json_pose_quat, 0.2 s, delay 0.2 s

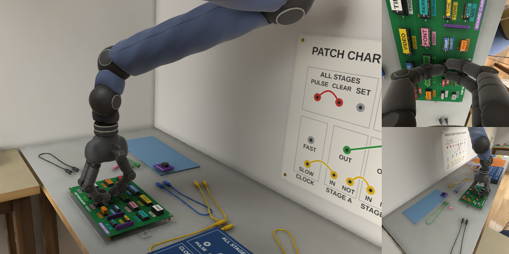R 461 -266 35, 0 0 -100, -73 68 0, 1, tips 0 -13 159, 15 10 160, -15 10 160. Camera -346 -635 507, 94 18 -30, 20 -98 4
{"arm": {"position": [0.461, -0.266, 0.035], "rotation": [0.001, -0.398, 0.918, -0.001], "gripper": 0.001, "thumb": [0.000, -0.013, 0.159], "index": [0.015, 0.010, 0.160], "middle": [-0.015, 0.010, 0.160]}}

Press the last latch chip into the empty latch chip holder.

{"arm": {"position": [0.461, -0.266, 0.033], "rotation": [0.001, -0.397, 0.918, -0.001], "gripper": 0.000, "thumb": [0.000, -0.003, 0.152], "index": [0.015, 0.002, 0.156], "middle": [-0.015, 0.001, 0.155]}}
